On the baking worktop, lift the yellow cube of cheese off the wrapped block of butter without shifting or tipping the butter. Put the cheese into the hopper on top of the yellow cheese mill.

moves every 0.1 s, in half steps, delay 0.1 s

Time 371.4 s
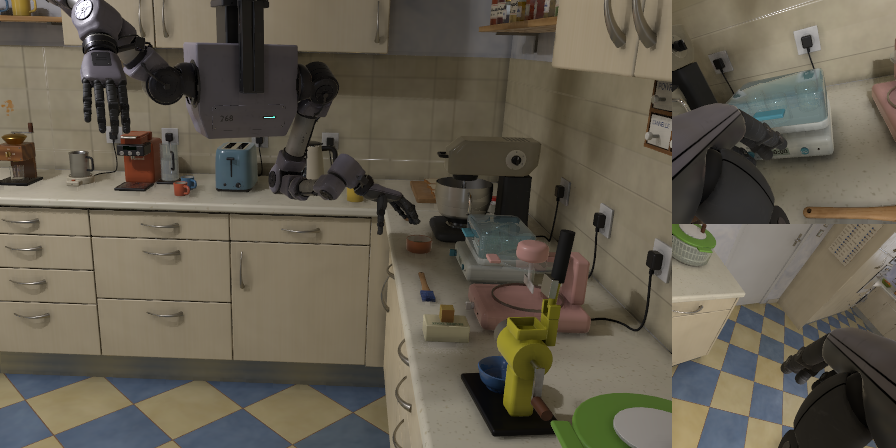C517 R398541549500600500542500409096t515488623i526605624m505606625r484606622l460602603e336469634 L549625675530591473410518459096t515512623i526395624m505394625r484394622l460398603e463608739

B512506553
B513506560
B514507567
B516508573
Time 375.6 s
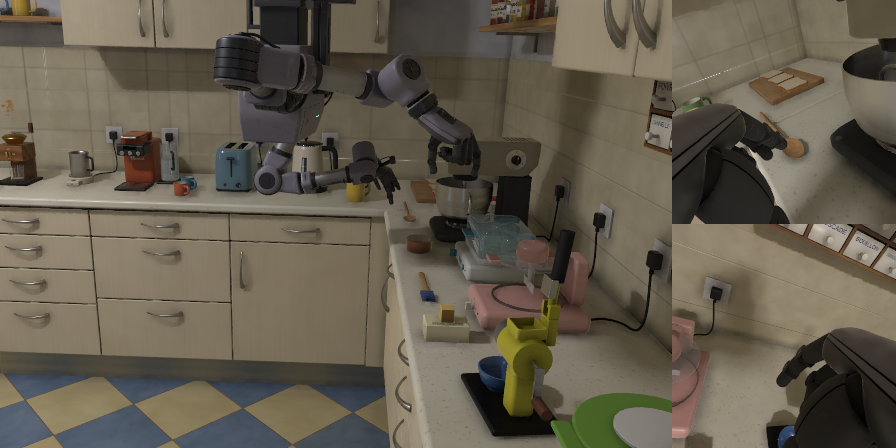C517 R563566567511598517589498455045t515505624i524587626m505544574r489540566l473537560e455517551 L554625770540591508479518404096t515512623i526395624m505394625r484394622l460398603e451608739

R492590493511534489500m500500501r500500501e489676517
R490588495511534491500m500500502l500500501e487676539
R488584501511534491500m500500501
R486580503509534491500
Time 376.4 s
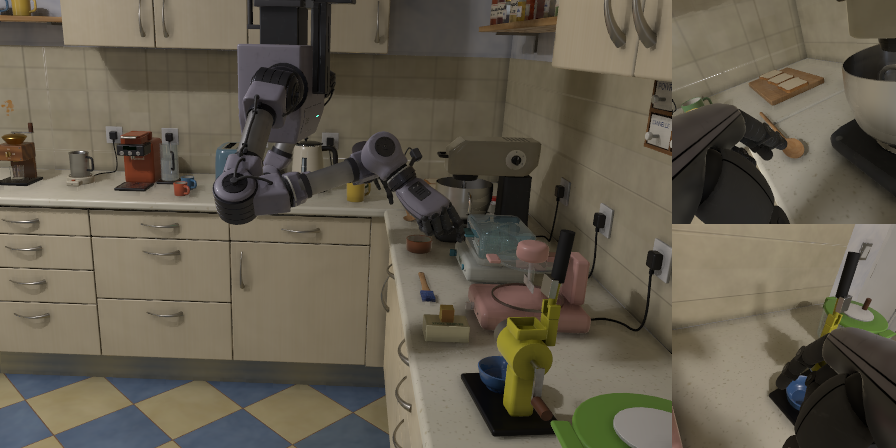C517 R560600567535591522557498418042t515507624i524585626m505544574r489540566l473538560e450584570 L554625770540591509479518404096t515512623i526395624m505394625r484394622l460398603e451608739

R485568517506536494500
R485566517506536496500
R487566519506536496500
R488564521506536496500
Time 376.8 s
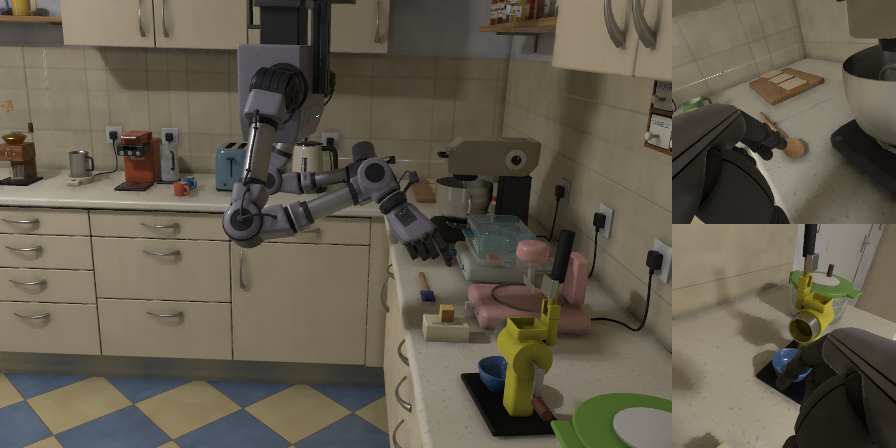C517 R557614570545588516533500406042t515507624i524585626m505544574r489540566l473538560e451605594 L554625770540591509479518404096t515512623i526395624m505394625r484394622l460398603e451608738

R490560521504536498500
R490558525504536500500
R494546526502530500500
R496536522502522500500
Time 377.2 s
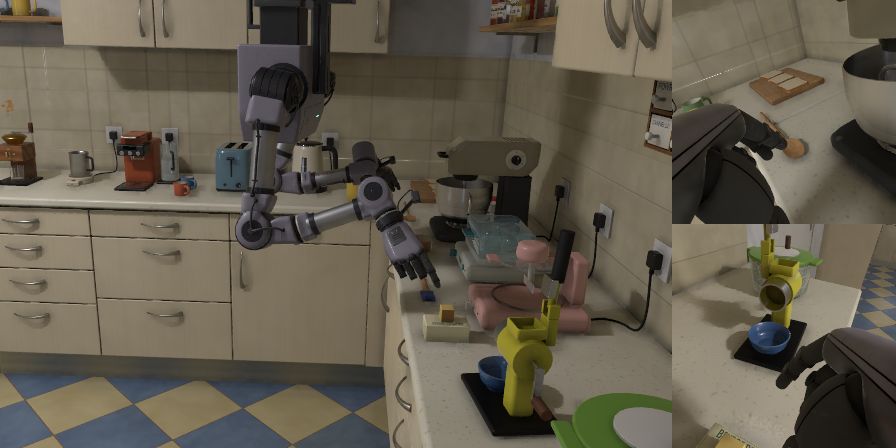C517 R555627574549587507508504400042t515507624i524586626m505544574r489540566l473538560e455614618 L554625770540591509479518404096t515512623i526395624m505394625r484394622l460398603e451608738

R499518512500512500500
hold
hold
hold
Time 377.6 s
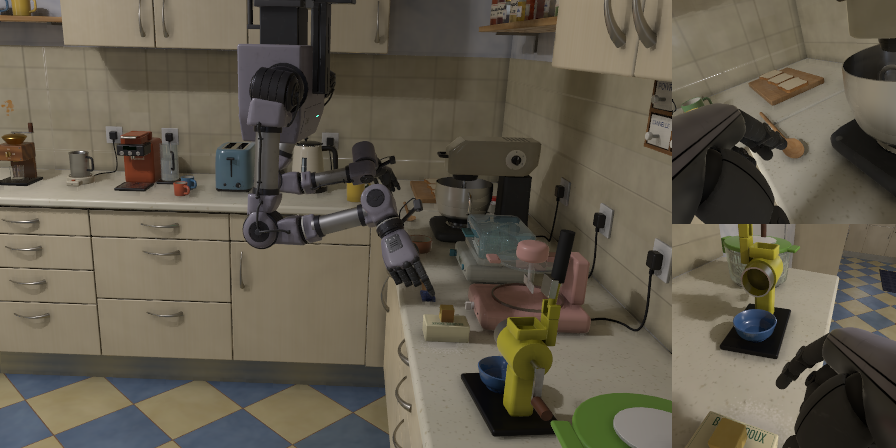C517 R554632577550587502497504400042t515507624i524586626m505544574r489540566l473538560e458616627 L554625770540591509479518404096t515512623i526395624m505394625r484394622l460398603e451608739

hold
R518516501500508502500t500503500i500498500
R534530502500516504500t500506500i500495500
R544538507500520504500
R540540505500518504500i500495500
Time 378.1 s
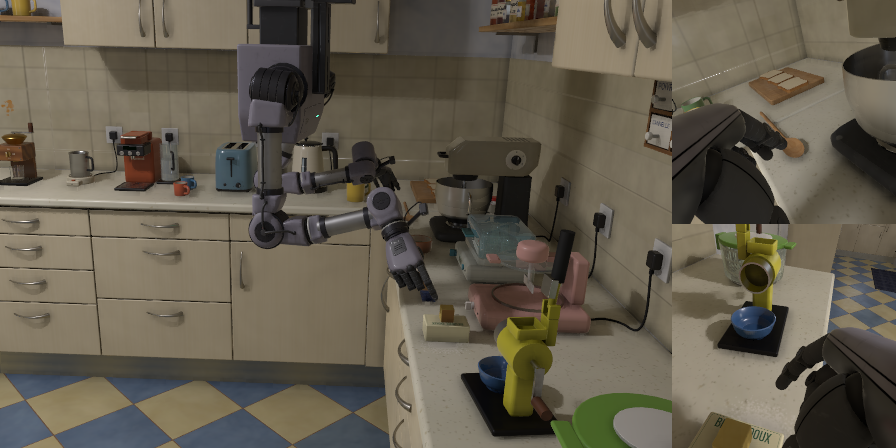C517 R558635577548587500492504400039t515510624i524584626m505544574r489540566l473538560e463616630 L554625770540591508479518404096t515512623i526395624m505394625r484394622l460398603e451608739

R530540502500510502500t500503500i500495500
R522534500i500495500
R514528501t500502500i500495500
R510520501t500503500i500495500
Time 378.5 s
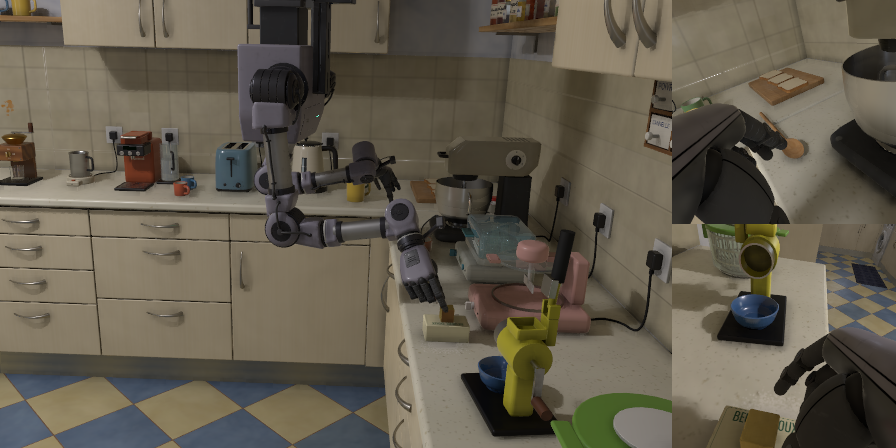C517 R565643577547588496483504401031t515514624i523577626m505544574r489540566l473538560e471616634 L554625770540591508479518404096t515512623i526395624m505394625r484394622l460398603e451608739

Rt500504500i500495500
R502504500t500504500i500495500
Rt500504500i500495500
Rt500504500i500495500
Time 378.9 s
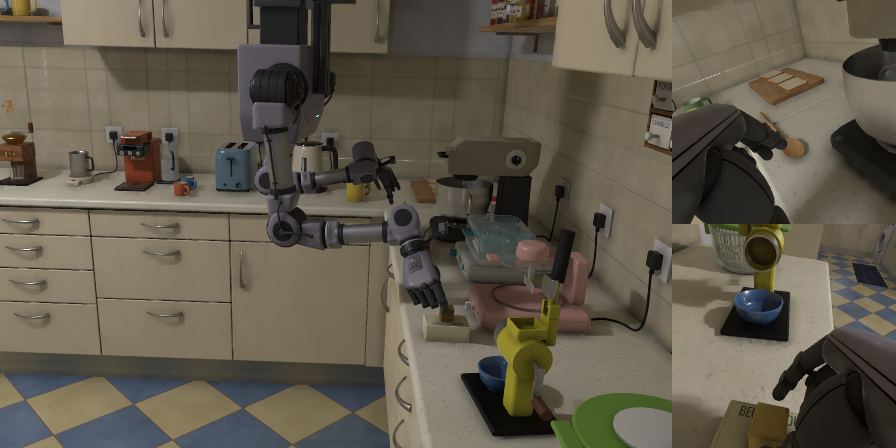C517 R566646578547588496483504401025t515518624i523571626m505544574r489540566l473538560e472616634 L554625770540591508479518404096t515512623i526395624m505394625r484394622l460398603e451608739

Rt500504500i500495500
Rt500504500i500495500
Rt500504500i500495500
Rt500504500i500495500
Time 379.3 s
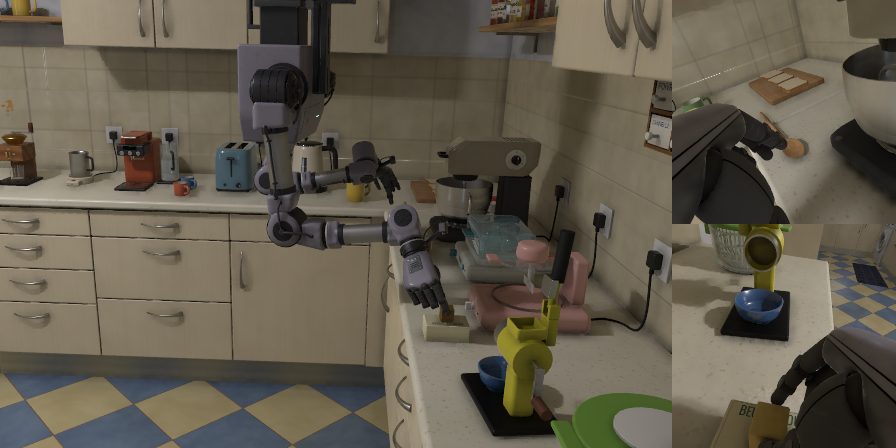C517 R566646578547588496483504401018t515522624i522565626m505544574r489540566l473538560e472616634 L554625770540591508479518404096t515512623i526395624m505394625r484394622l460398603e451608739

Ri500496499
Rt500510498i499490497m500500497r500500497l500500498
R498498500t501516496i499485494
R498486498t502517496i499484494m500500497r500500497l500500497
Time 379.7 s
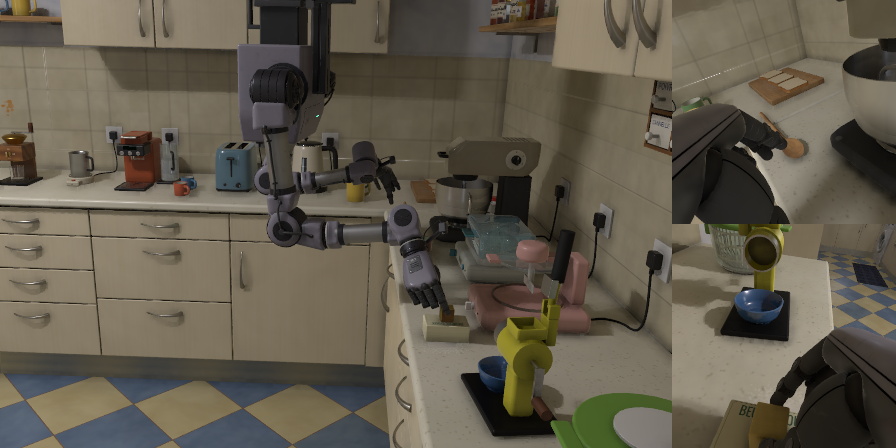C517 R566646578547588496483504401015t515523624i522563626m505544573r489540565l473538559e472616634 L554625770540591508479518404096t515512623i526395624m505394625r484394622l460398603e451608739

R500470496t503518496i499482494m500500497r500500497
R501452488m500500497r500500497l500500498
R500438476t504518495m500500497l500500498
R499426458500498500500m500500497r500500497l500500498
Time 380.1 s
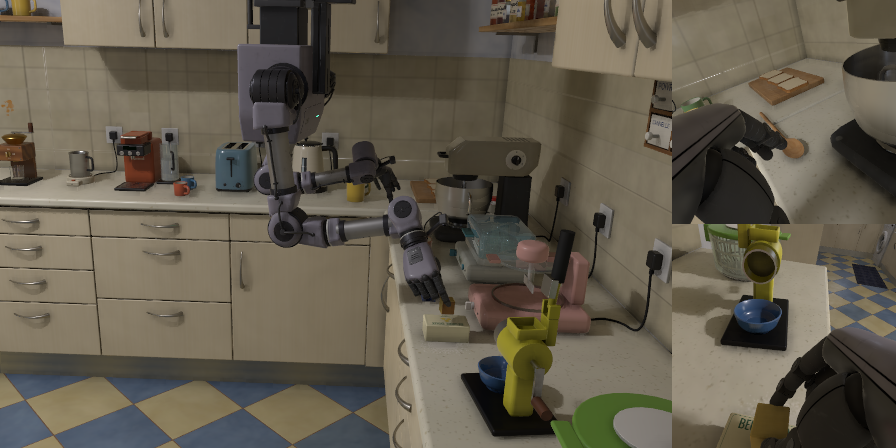C517 R566639576547588496483504401014t514524624i522562626m505544569r489540561l473538556e473616633 L554625770540591508479518404096t515512623i526395624m505394625r484394622l460398603e451608739

R498422442
R499424428500496500500m500500497r500501497l500501498
R498434420
R498440414500496498500m500500497r500501498l500501498
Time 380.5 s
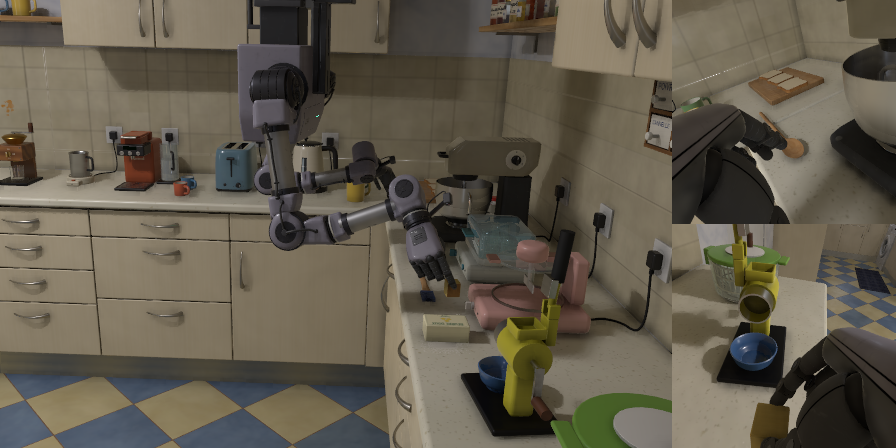C517 R566623564547588497486504401014t514524624i522563626m505544566r488541558l473538554e475614618 L554625770540591508479518404096t515512623i526395624m505394625r484394622l460398603e451608739

R500446410
R501452408
R503456404500498500500m500501499r500501499l500501499
R503462404500496498500
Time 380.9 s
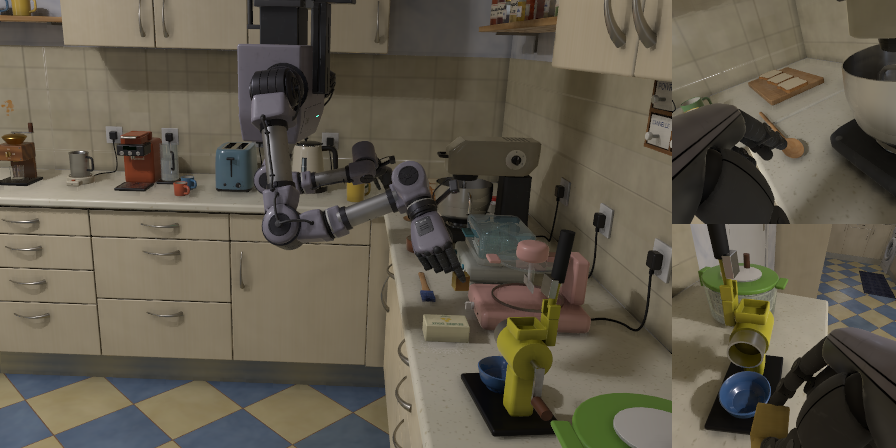C517 R566612544548588498487505401014t514524624i522563626m505544564r488541557l473539552e474605595 L554625770540591508479518404096t515512623i526395624m505394625r484394622l460398603e451608739

R505466404498496498500
R505470400
R509474400500498498500
R513480399500496498500
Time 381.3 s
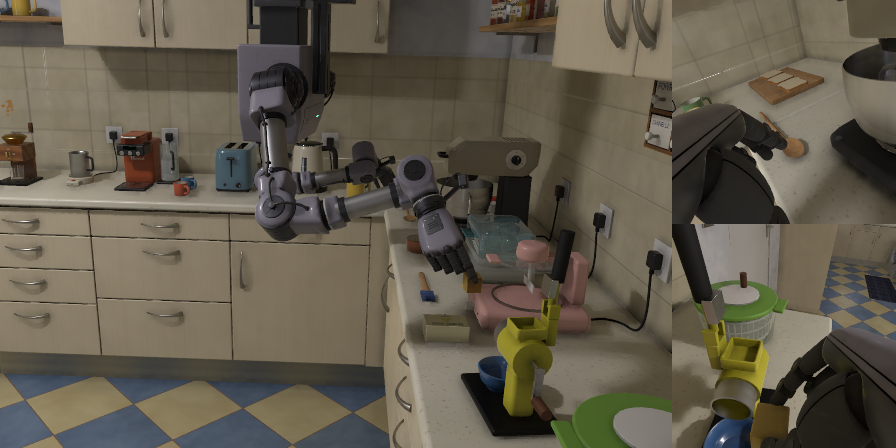C517 R567606524549587499490505401014t514524624i522563626m505545563r488542556l472540552e472593577 L554625770540591508479518404096t515512623i526395624m505394625r484394622l460398603e451608739

R515484401
R517488409498498500500
R518494423498498500500
R517500435498498498500t505518496r500501500l500501499
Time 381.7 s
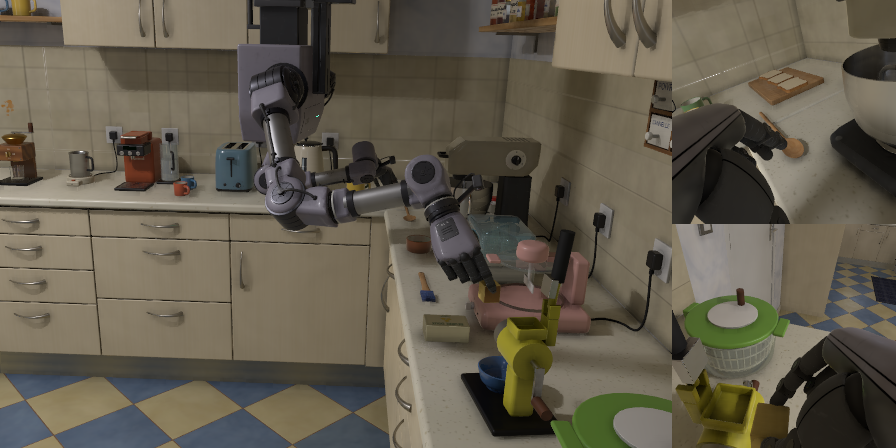C517 R570602504549587500492505400014t514524624i522563626m505545563r488542556l472540552e479584570 L554625770540591508479518404096t515512623i526395624m505394625r484394622l460398603e451608739

R516504451
R512504473
hold
hold
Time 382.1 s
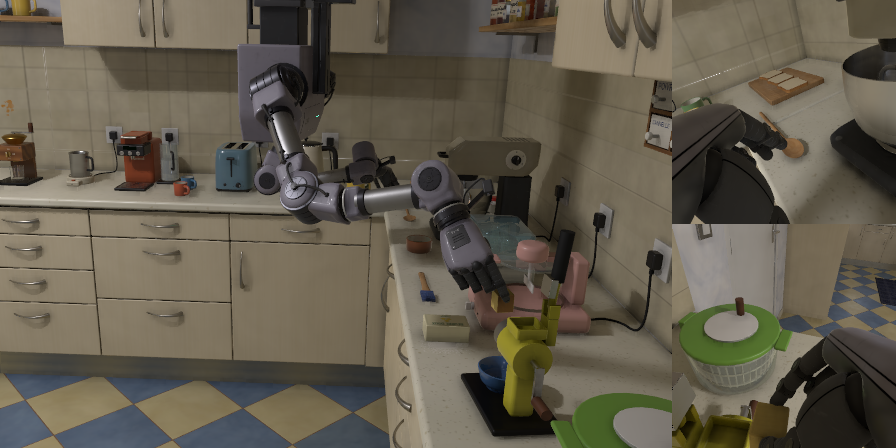C517 R573602495550586501493505400014t515524624i522563626m505545563r488543556l472540551e487581570 L554625770540591508479518404096t515512623i526395624m505394625r484394622l460398603e451608739

hold
hold
R500500500
R508502499500498500500
R526502500
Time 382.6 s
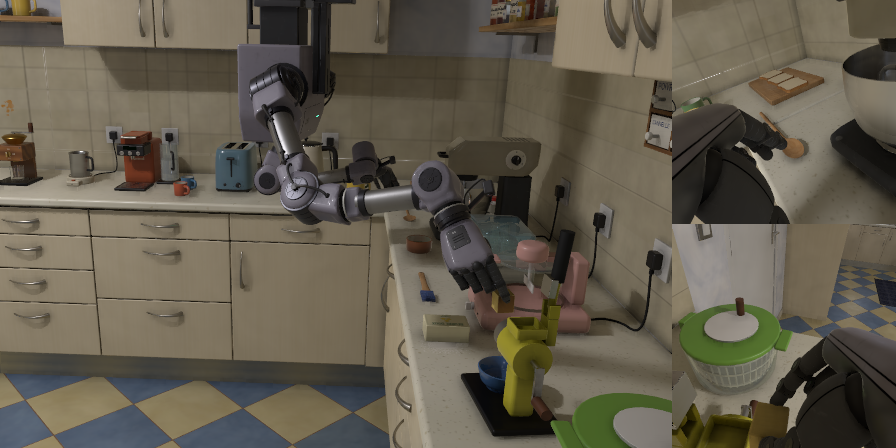C517 R573602495550586500493504400014t515524624i522563626m505545563r488543556l472540551e487581570 L554625770540591508479518404096t515512623i526395624m505394625r484394622l460398603e451608739

R540504503500496500500
R548508505500496500500
R540514505
R530522504500498500500
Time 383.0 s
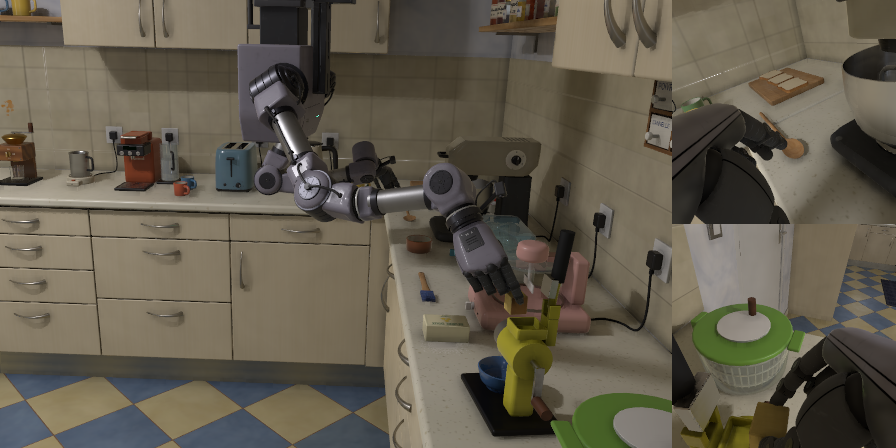C517 R580603496550586502495505400014t515524624i522563626m505545563r488543556l472540551e496580573 L554625770540591509479518404096t515512623i526395624m505394625r484394622l460398603e451608739

R516528503
R508532501
R502528500
R500522500
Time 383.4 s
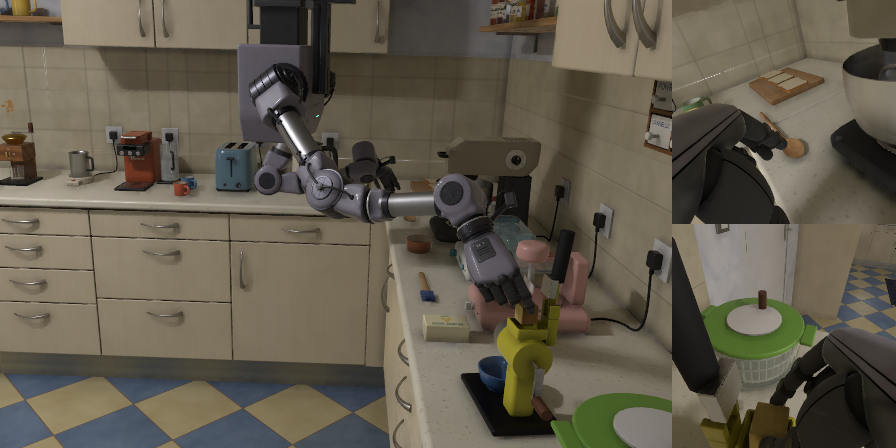C517 R584609496550587502496505400014t515524624i522563626m505545563r488543556l472540551e501580576 L554625770540591508479518404096t515512623i526395624m505394625r484394622l460398603e451608739

R500518500
R500514500
R500508500
R500504500
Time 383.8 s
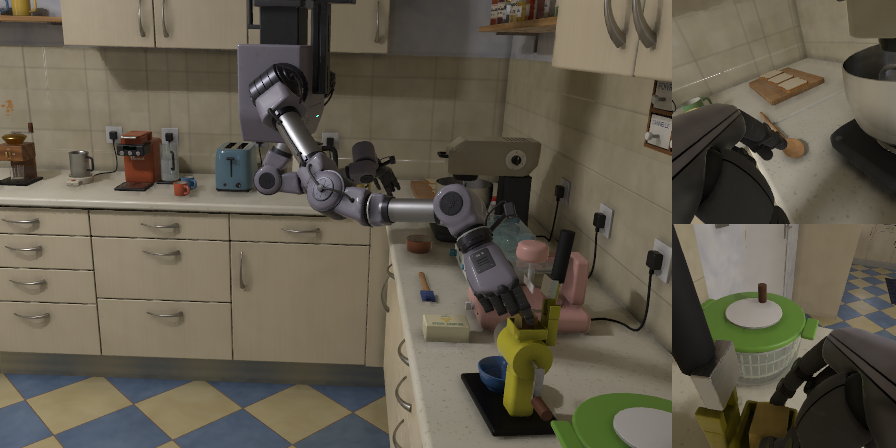C517 R584613496550586502496505400014t515524624i522563626m505545563r488543556l472540551e501581577 L554625770540591508479518404096t515512623i526395624m505394625r484394622l460398603e451608739

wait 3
Rt501509498i499491497
Rt500499500i500499500
Ri500501500
hold
Rt501500500i500501500
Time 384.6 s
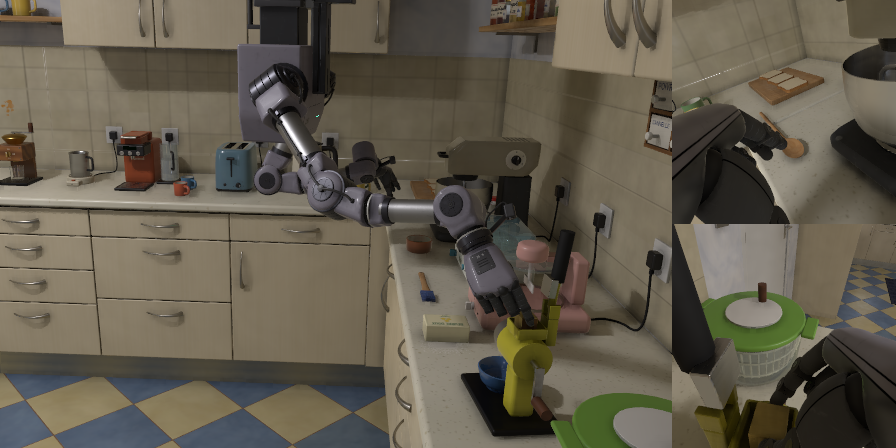C517 R584613496550586502496505400017t515522625i522565626m505545563r488543556l472540551e501581577 L554625770540591508479518404096t515512623i526395624m505394625r484394622l460398603e451608739

Rt500499500i500501500
Rt500495500i500505500m500500501
Rt500492499i501511499m500499505r500498504l500499504
Rt500494500i501509500m500500506r500499505
Rt500498500m500500506r500499505l500499504
Rt499502500i500501500m500500506r500499506l500499504
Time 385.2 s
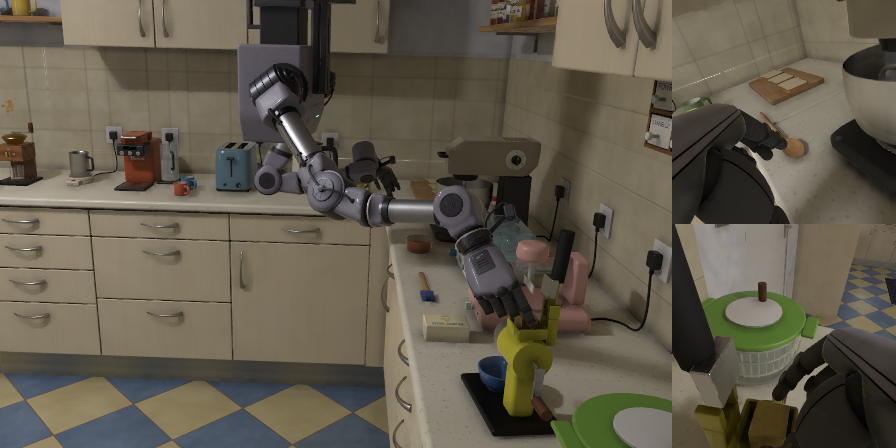C517 R584613496550586502496505400028t516516624i523574626m505544567r488542559l472540553e501581577 L554625770540591508479518404096t515512623i526395624m505394625r484394622l460398603e451608739

Rm500499505l500499504
R498492500t500502500r500499504l500499504
R496476500m500500502r500499502l500499502
R486460499l500499501
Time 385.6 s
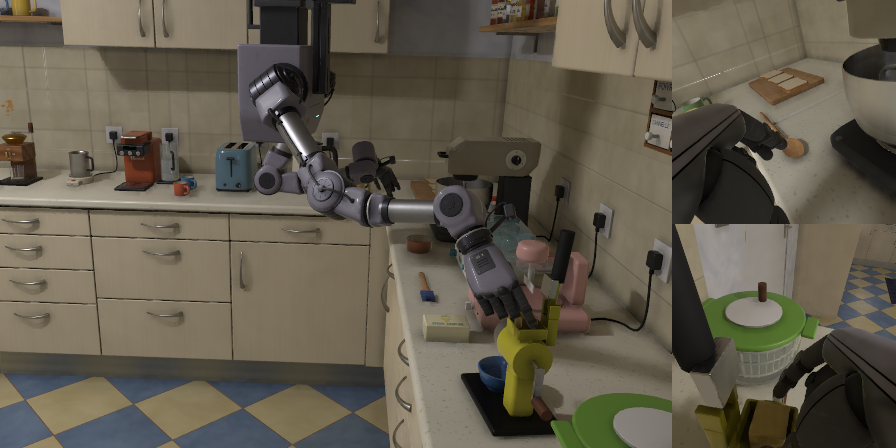C517 R584613496550586502496505400026t515517624i523575626m505543573r489541565l473538558e501581577 L554625770540591508479518404096t515512623i526395624m505394625r484394622l460398603e451608739

R474446496
R454440493
R438444492
R430450493
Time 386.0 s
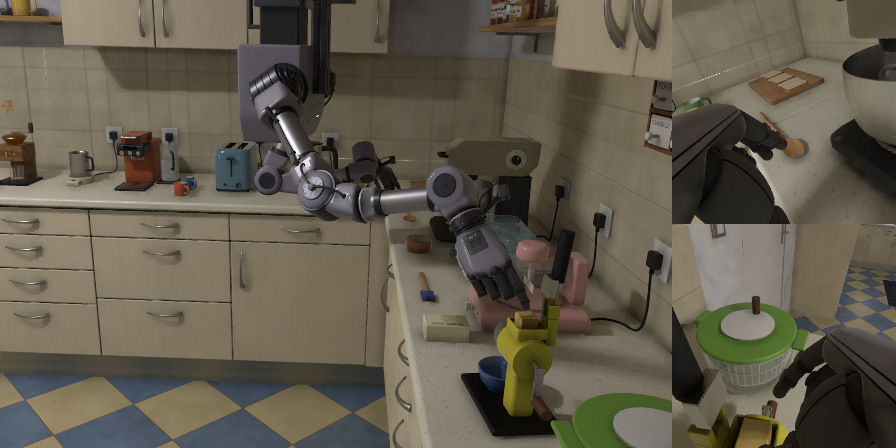C517 R579603496550586502496504400026t515518624i523575626m505544574r489540566l473538559e494580572 L554625770540591508479518404096t515512623i526395624m505394625r484394622l460398603e451608739

R434462493
R454476497
R478490498
hold
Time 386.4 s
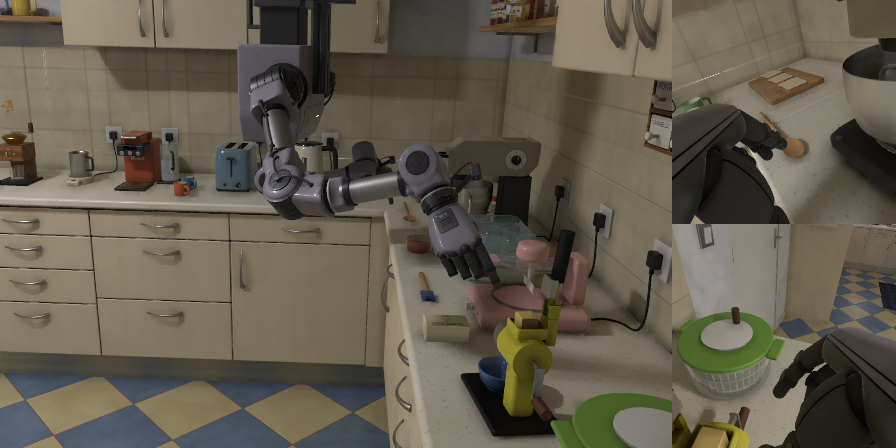C517 R566594494550586502496504400026t515518624i523575626m505544574r489540566l473538559e477576564 L554625770540591508479518404096t515512623i526395624m505394625r484394622l460398603e451608739

hold
hold
hold
hold
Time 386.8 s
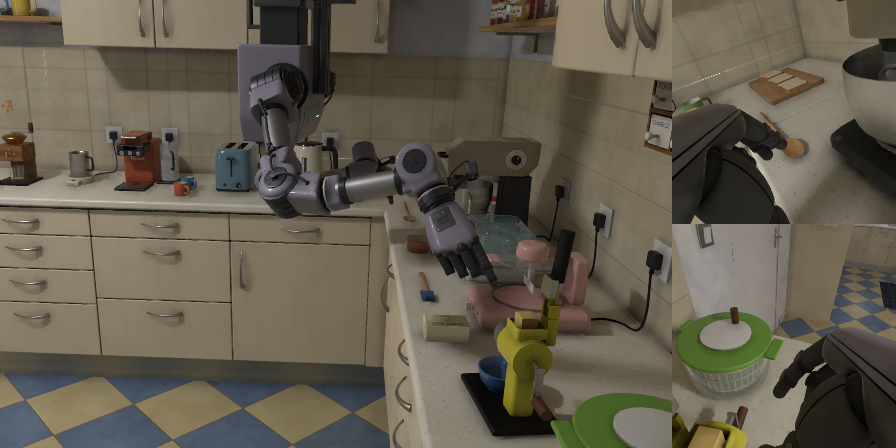C517 R565594494550586502496505400026t515518624i523575626m505544574r489540566l473538559e476576564 L554625770540591508479518404096t515512623i526395624m505394625r484394622l460398603e451608739

hold
hold
hold
hold
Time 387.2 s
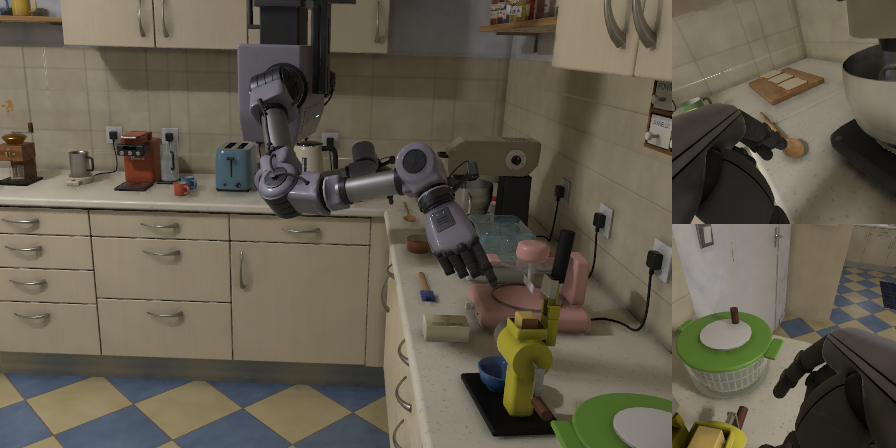C517 R565594494550586502496505400026t515518624i523575626m505544574r489540566l473538559e476576564 L554625770540591508479518404096t515512623i526395624m505394625r484394622l460398603e451608739

hold
hold
hold
hold
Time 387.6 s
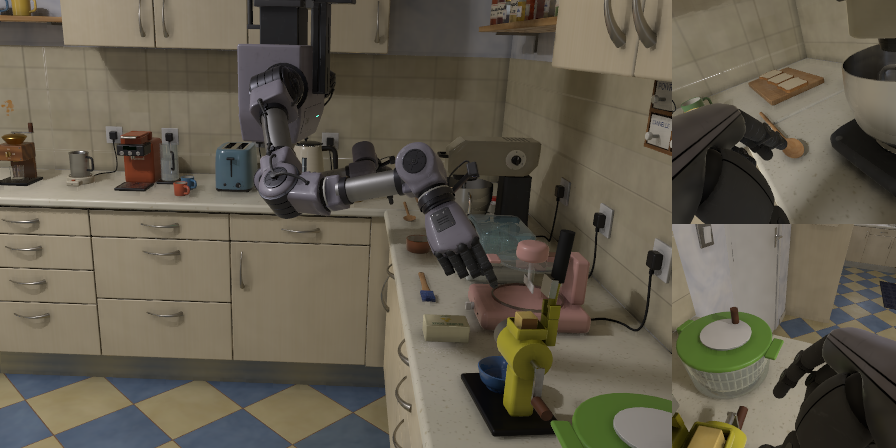C517 R565594494550586502496505400026t515518624i523575626m505544574r489540566l473538559e476576564 L554625770540591508479518404096t515512623i526395624m505394625r484394622l460398603e451608739

done
